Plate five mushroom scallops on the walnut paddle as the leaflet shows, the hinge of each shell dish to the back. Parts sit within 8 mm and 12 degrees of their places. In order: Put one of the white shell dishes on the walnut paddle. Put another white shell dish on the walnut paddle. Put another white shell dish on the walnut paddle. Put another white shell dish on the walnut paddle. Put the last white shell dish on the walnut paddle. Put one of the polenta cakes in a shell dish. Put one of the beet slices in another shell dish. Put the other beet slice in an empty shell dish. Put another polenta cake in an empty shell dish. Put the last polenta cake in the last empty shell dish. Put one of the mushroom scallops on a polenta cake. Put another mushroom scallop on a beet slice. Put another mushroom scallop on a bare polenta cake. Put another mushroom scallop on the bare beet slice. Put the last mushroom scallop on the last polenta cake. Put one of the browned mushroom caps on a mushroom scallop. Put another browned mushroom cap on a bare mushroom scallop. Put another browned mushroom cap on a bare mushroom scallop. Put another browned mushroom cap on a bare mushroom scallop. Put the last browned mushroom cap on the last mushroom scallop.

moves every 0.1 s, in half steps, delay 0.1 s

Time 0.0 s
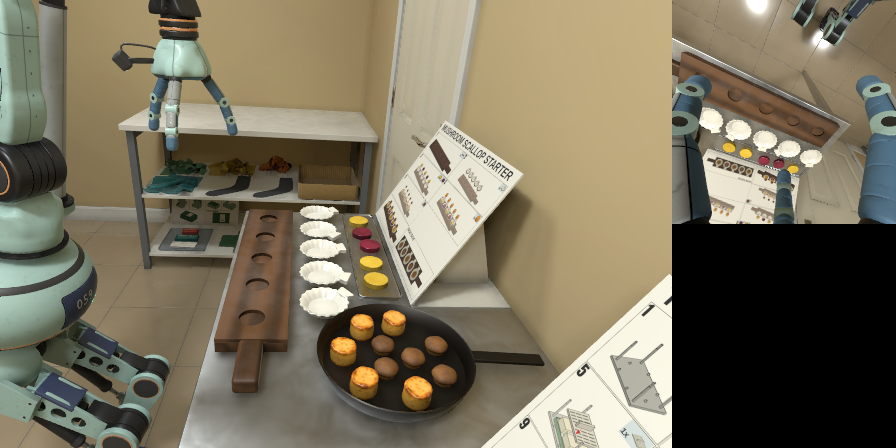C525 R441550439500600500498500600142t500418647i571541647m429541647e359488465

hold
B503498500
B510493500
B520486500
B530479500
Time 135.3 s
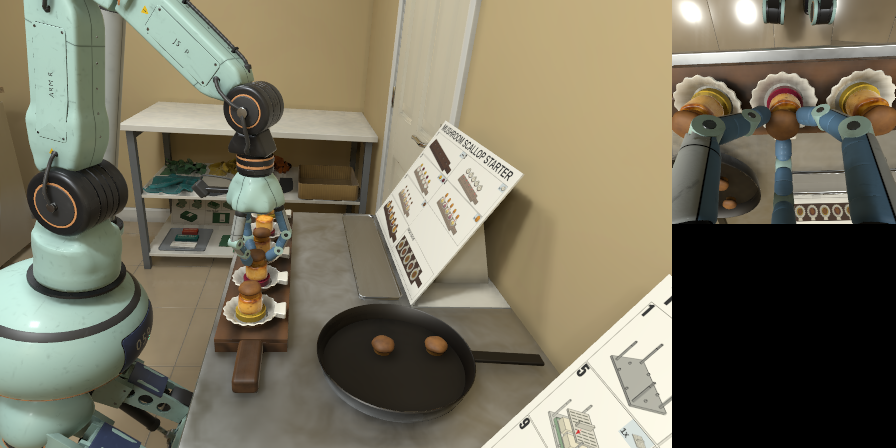C525 R475597417500600500548500588030t500476646i519511646m480511646e404488433

Rt500497500i503502500m497501500
Rt500496500i504502500m496502500
hold
Ri503502500
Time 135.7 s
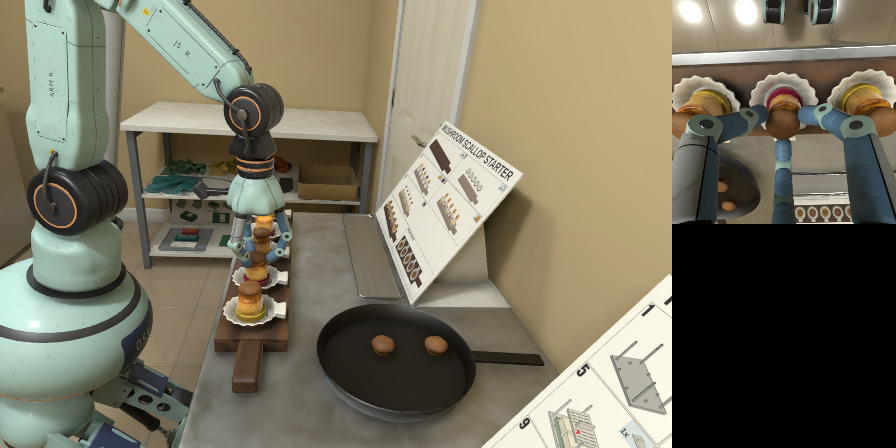C525 R475598417500600500548500588036t500473646i522513646m477512646e404488433

Rt500499500i502501500m499501500
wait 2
Ri501500500
Rm500501500
hold
R500498500t500498500i501501500m499501500
R500482500i501501500
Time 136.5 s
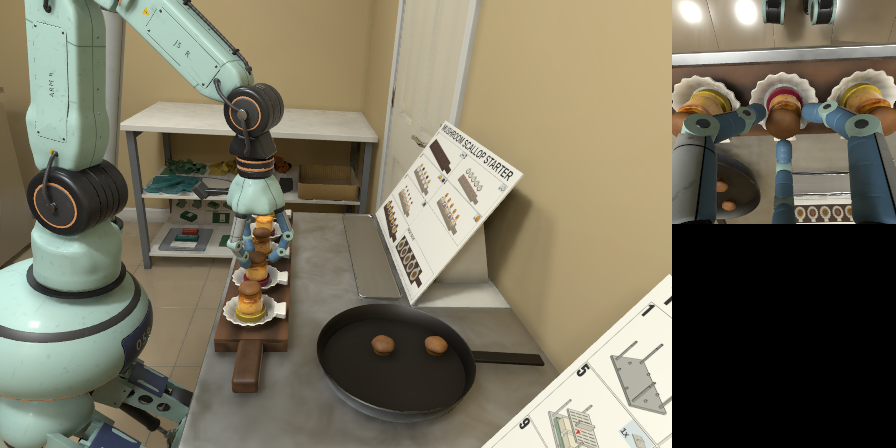C525 R475598417500600500548500588042t500471647i525514647m475515646e404488433

R503464497i501501500
R520466487
R540478476m499500500
R562498463
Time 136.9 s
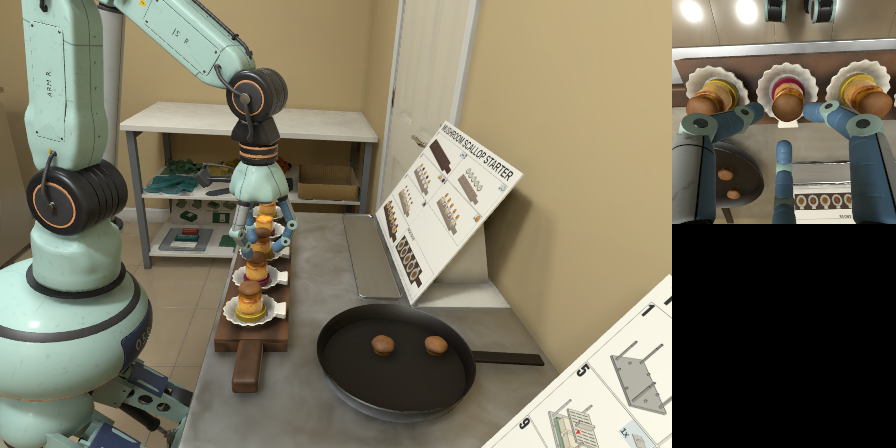C525 R477592416500600500548499588044t500469647i526515647m474515646e403488433

R577512453
R585522447
R585524447
R585526447
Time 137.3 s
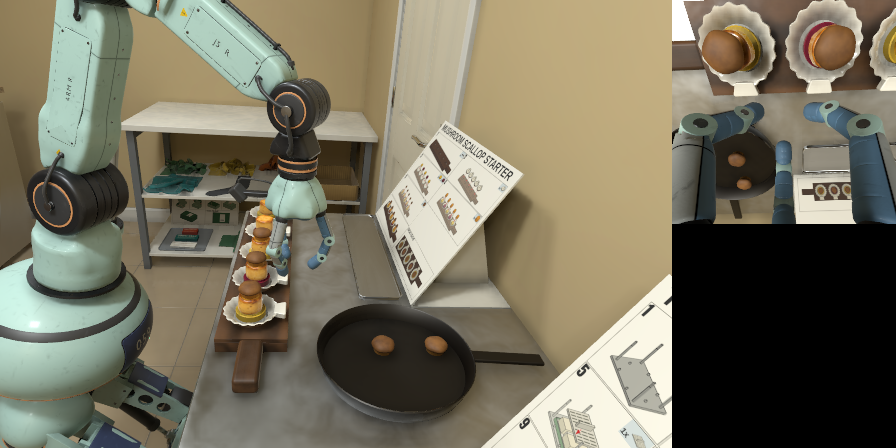C525 R495594405499600501548500588045t500469647i526515647m474515646e420491429

R585528447
R585528447
R583526446
R583526448
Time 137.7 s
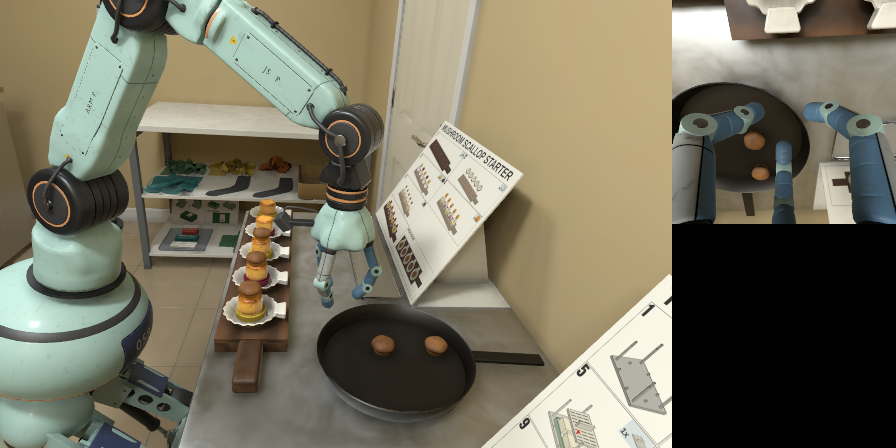C525 R514600393499600501548500588045t500469647i526515647m474515646e439499422

R577524453
R560520463
R540514476
R520506489
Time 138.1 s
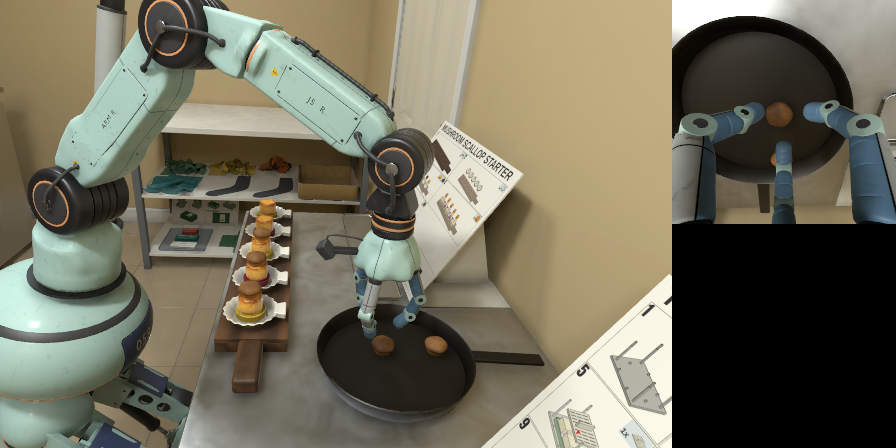C525 R528604384499600501548500588045t500469647i526515647m474515646e453510414

hold
R500500500
hold
R500504500
R500522500
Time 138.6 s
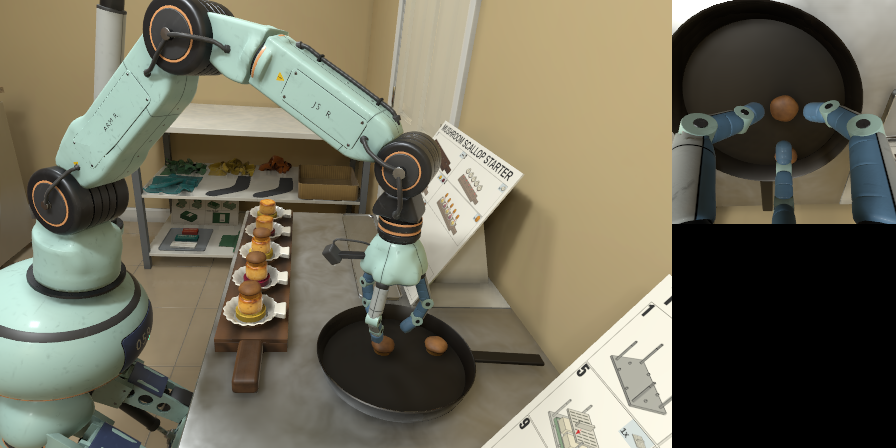C525 R530605383500600500548500588045t500469647i526515647m474515646e455511413

R500542500
R500542500
R500532500
R498518501
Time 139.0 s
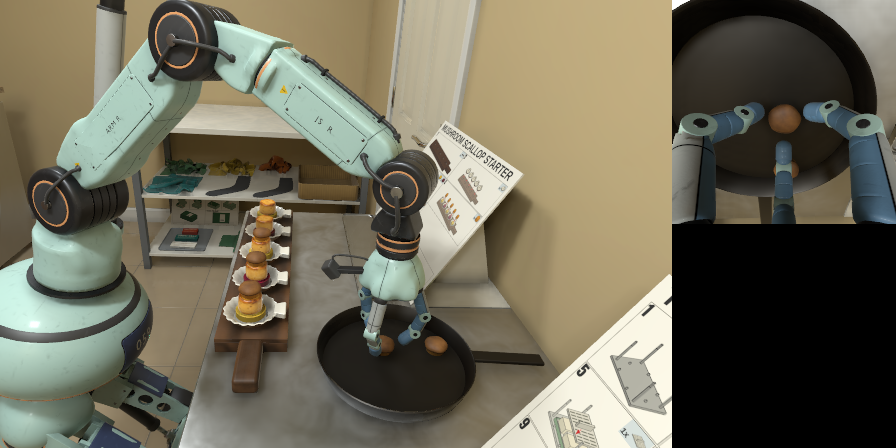C525 R530612383500600500548500588045t500469647i526515647m474515646e457513413

R500506500
hold
Rt500506500i495497500m505497500
Rt500502499i498499499m502499499
Rt500505499i493496498m507497498
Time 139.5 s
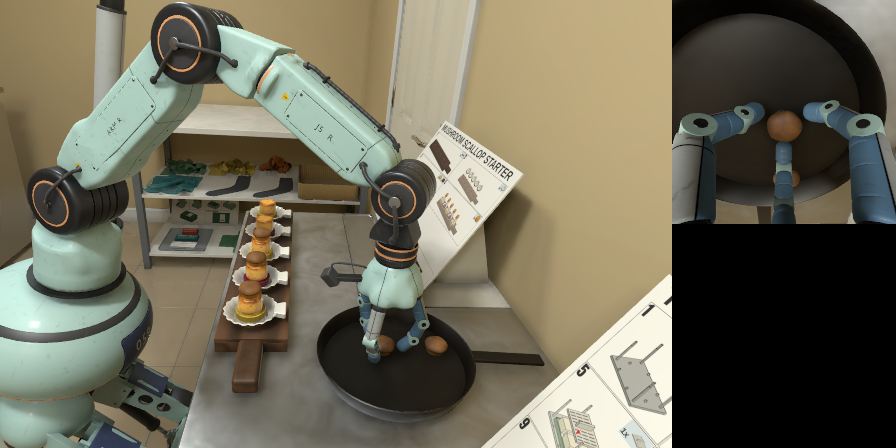C525 R530614383500600500548500588043t500470647i526515647m474515646e458514412

Rt500505500i496498500m504498500
Rt500503501i497498501m503499501
Rt500503501i502501501m498501501
Rt500501499i498498499m502499499
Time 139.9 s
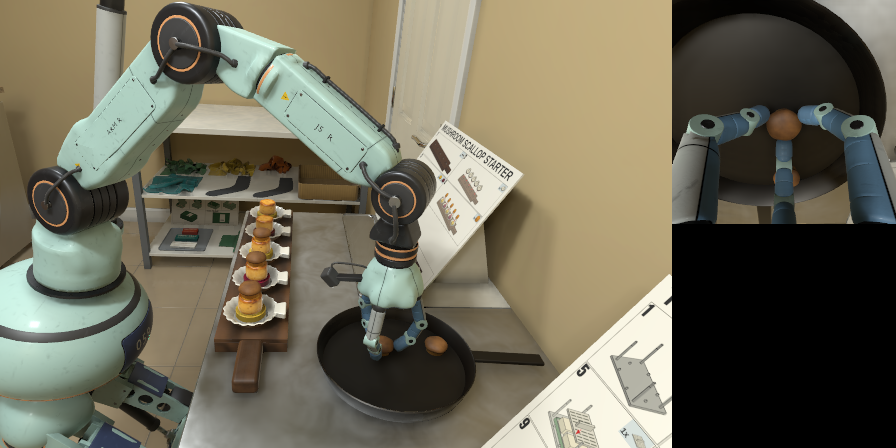C525 R530614383500600500548500588033t500476647i521512646m479513646e458514412

Rt500504498i493496497m506496497
Ri493496497
Rt500505498i493496498m506496498
Ri494497498
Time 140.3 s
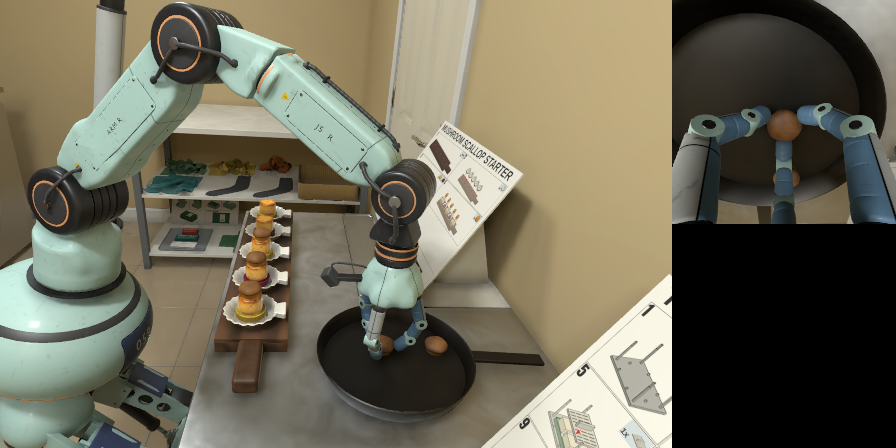C525 R530614383500600500548500588031t500476646i520512646m479512646e458514412

hold
hold
R500476500
R497452503
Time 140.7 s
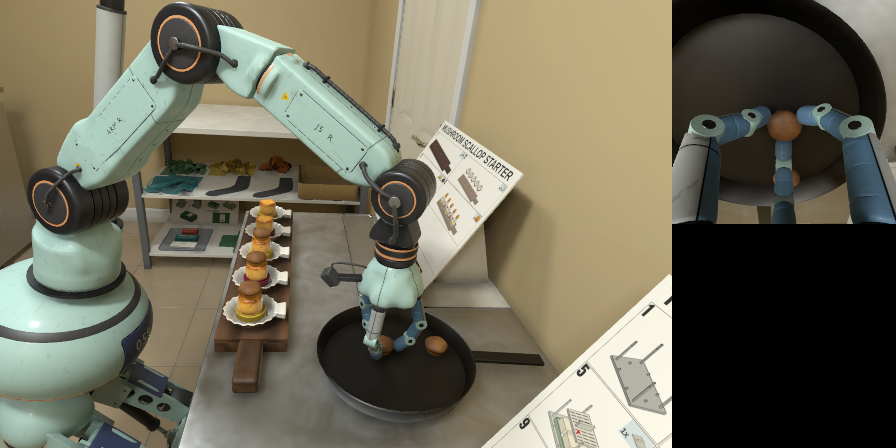C525 R530614383500600500548500588030t500477646i520512646m479512646e458514412

R486438521
R474438541
R459450565
R446466583
